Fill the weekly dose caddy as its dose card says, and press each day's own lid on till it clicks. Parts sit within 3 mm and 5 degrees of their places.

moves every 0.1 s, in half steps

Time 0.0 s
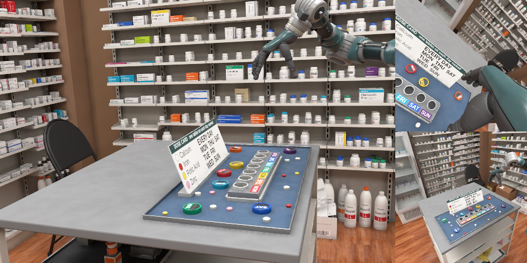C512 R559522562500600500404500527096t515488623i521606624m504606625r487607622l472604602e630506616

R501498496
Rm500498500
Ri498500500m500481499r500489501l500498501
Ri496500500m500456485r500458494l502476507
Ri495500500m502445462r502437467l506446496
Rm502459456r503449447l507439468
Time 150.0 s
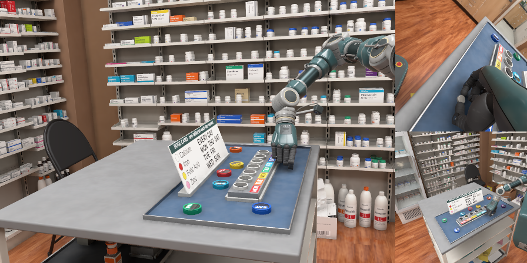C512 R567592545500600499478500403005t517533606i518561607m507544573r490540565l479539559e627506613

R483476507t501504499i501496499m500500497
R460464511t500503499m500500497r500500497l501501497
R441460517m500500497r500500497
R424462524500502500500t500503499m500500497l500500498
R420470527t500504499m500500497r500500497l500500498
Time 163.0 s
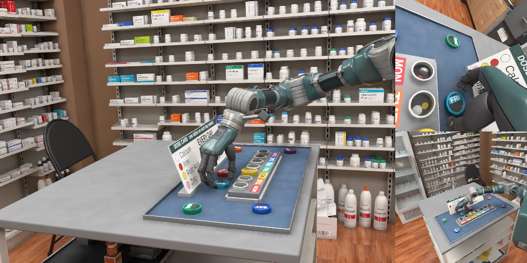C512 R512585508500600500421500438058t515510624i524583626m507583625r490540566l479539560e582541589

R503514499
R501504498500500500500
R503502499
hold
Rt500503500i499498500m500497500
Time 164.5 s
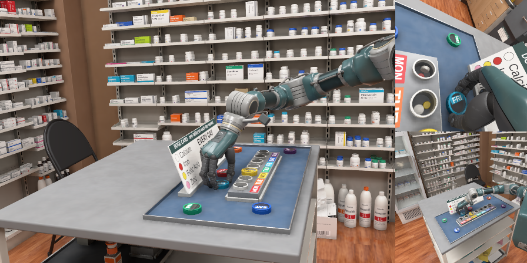C512 R512587508500600500421500438041t515516625i524570626m507573626r490540566l479539560e582540589

R503498499t501513498i500497498m500494498r500500498l501501498
R505486504i499498499m500495499r500500497
R511472510t501509499l501500497
R524460521500506500500t501510499i499495499r500500497l500500497
R540458537500514500500t501511499i499494499m499494499r500500497
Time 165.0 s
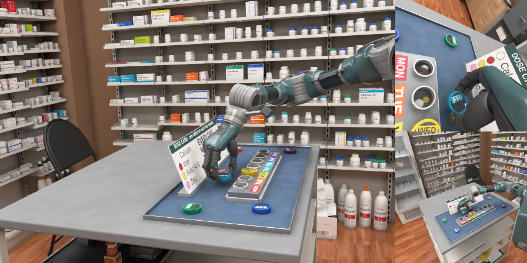C512 R515581512500600500420500440038t515519624i524571625m507572625r490540562l479539556e584538591

R553456553500524500500r500500497l500500498
R564460565500534500500t501511498r500500497l501501498
R570468571500538500500t501512498i500494499m500494498l501501498
R572478572500540500500t501514498i500493499r500501497l500501498
R568488571500534500500t501515497m500493497l500500498
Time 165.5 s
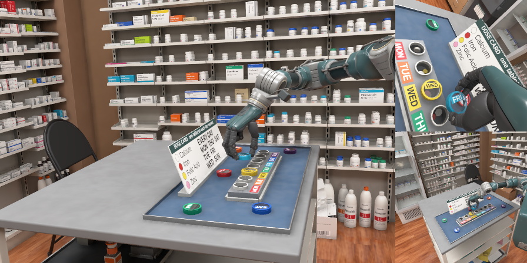C512 R529574528499600499407499464038t515519625i524571626m506571625r490541559l479540553e601528605

R564498565503528499500l500501498
R553510553503516499500i499493498m500493498r499501498
R538518537l500501499
R521520520500502500500
R508516507r500502499
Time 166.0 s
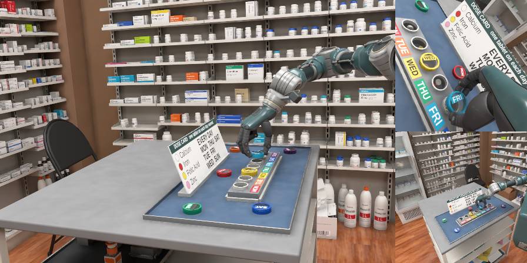C512 R541577541500600500403499477037t515519625i524571625m506571625r490542556l478542551e616517611

R503510499
R501506498
hold
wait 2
R503500497
R503502497
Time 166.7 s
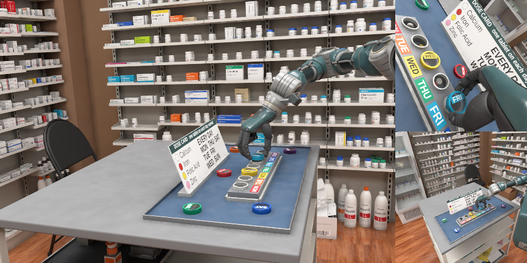C512 R541578541500600500403500477037t515519625i524571625m506571625r490543556l478542551e616517611

R503504497
R503506497
R503508497
R501512498
R501512498
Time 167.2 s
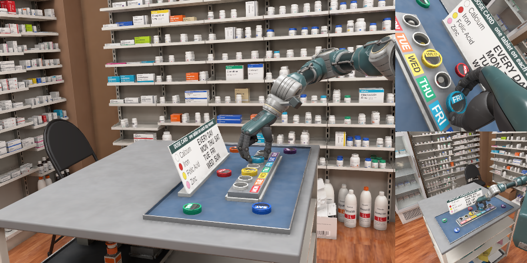C512 R541581540500600500403500477037t515519625i524571625m506571625r490543556l478542551e616518611

R503512499
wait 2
R503502499
hold
Rt500511498i499495499m500495498
R501500498t500504500i500498500m500498500
Rt500499500i500501500m500501500
R503498499t500499500i500501500m500501500
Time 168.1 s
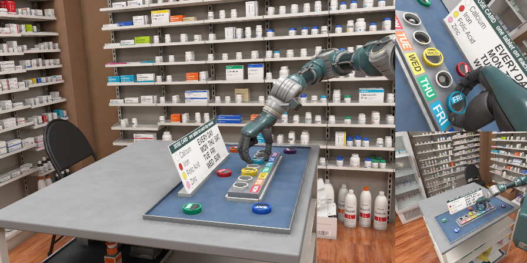C512 R541581540500600500403500477039t515518625i524571625m506572625r490543556l478542551e615519611

R503496499t500499500i500502500m500502500
R503484499t500498500i500503500m500502500
R503474499t500495500i500507500m500506500r500499501l500499501
R512470508t500493500i500509500m500509500r500499502
R523476525t500495500r500498506l500498505
